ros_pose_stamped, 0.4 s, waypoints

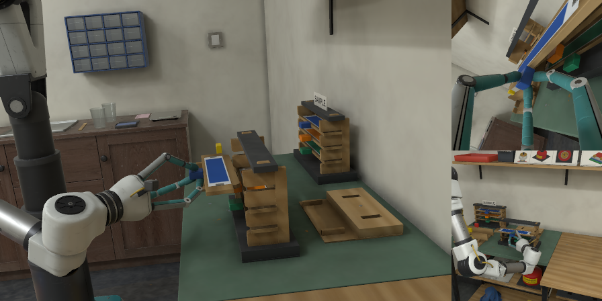R 443 -331 933, 70 71 -3, -3 -2 -100, 13, tips 0 -15 199, 11 7 201, -9 8 201. Base. Camera 476 -1205 1215, 4 97 -26, 99 -7 -8
pose: {position: {x: 0.4434, y: -0.3312, z: 0.9332}, orientation: {x: -0.664, y: 0.275, z: -0.261, w: 0.645}}
gripper: {position: 0.0135}
thumb: {thumb_x: 0.0000, thumb_y: -0.0151, thumb_z: 0.1993}
index: {index_x: 0.0105, index_y: 0.0067, index_z: 0.2005}
middle: {middle_x: -0.0090, middle_y: 0.0077, middle_z: 0.2006}
base: {forward: 0.0000, left: 0.0000, turn_left: 0.000}

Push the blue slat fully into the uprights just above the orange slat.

pose: {position: {x: 0.4642, y: -0.3293, z: 0.9337}, orientation: {x: -0.656, y: 0.287, z: -0.261, w: 0.648}}
gripper: {position: 0.0206}
thumb: {thumb_x: 0.0000, thumb_y: 0.0146, thumb_z: 0.1876}
index: {index_x: -0.0029, index_y: -0.0191, index_z: 0.1903}
middle: {middle_x: 0.0028, middle_y: -0.0161, middle_z: 0.1917}
base: {forward: 0.0000, left: 0.0001, turn_left: 0.000}
